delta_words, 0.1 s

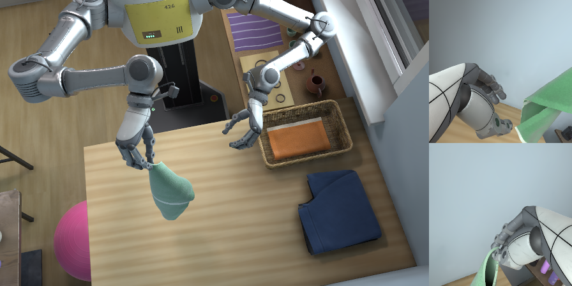R -205 904 319, 20 86 -48, -54 -31 -78, 0, tips 18 45 134, 26 58 135, 6 57 134, -11 53 131. L 10 1130 483, -79 43 -43, -45 6 89, 38, tips 14 -23 135, 25 -77 135, 6 -78 135, -11 -78 131. Base. Camera 1534, -3 92 38, 100 4 0

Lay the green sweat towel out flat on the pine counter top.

R right 3 near 4 tipaway 1 cw 6 tipright 2t501514495i498492497m500497499r500499500 L left 13 up 6 near 3 tipnear 2 ccw 3 tipleft 4 close 1t500499500i500500500m500500500r500500500 B500500500
